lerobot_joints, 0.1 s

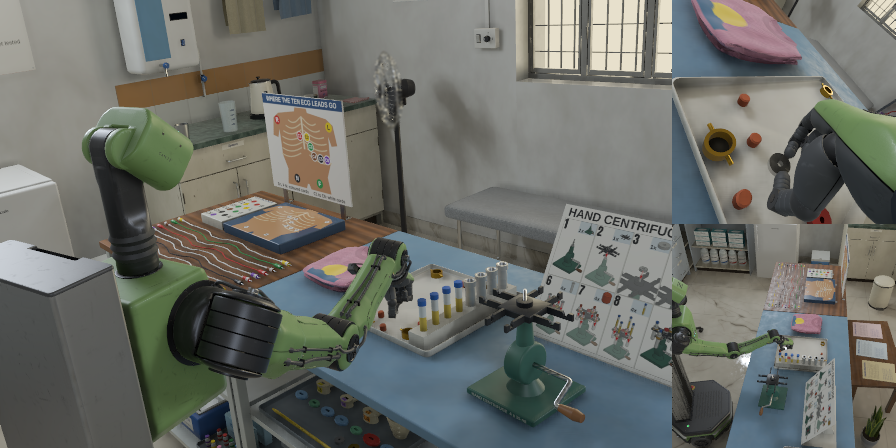R joints 53 -12 55 -72 -12, 721 -8 28, -1 0 -100, 94 34 0, 10, tips 17 29 106, 18 63 107, 6 44 67, -10 41 59. Torso joints 597. Base. Camera -519 -809 791, 75 57 -33, 58 -81 -10
{"j1.pos": 52.9, "j2.pos": -12.2, "j3.pos": 54.7, "j4.pos": -72.2, "j5.pos": -12.1, "grip.pos": 10, "thumb_x.pos": 17.4, "thumb_y.pos": 28.7, "thumb_z.pos": 106.0, "index_x.pos": 17.8, "index_y.pos": 63.0, "index_z.pos": 107.3, "middle_x.pos": 6.3, "middle_y.pos": 44.1, "middle_z.pos": 66.9, "ring_x.pos": -10.0, "ring_y.pos": 41.3, "ring_z.pos": 59.3, "t1.pos": 597.2, "forward.pos": 0.0, "left.pos": 0.0, "turn_left.pos": 0.0}

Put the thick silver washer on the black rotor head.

{"j1.pos": 52.9, "j2.pos": -12.3, "j3.pos": 54.8, "j4.pos": -72.2, "j5.pos": -12.1, "grip.pos": 6, "thumb_x.pos": 17.3, "thumb_y.pos": 30.2, "thumb_z.pos": 105.0, "index_x.pos": 17.9, "index_y.pos": 59.6, "index_z.pos": 106.3, "middle_x.pos": 6.3, "middle_y.pos": 44.0, "middle_z.pos": 66.8, "ring_x.pos": -9.9, "ring_y.pos": 40.9, "ring_z.pos": 60.0, "t1.pos": 597.2, "forward.pos": 0.0, "left.pos": 0.0, "turn_left.pos": 0.0}
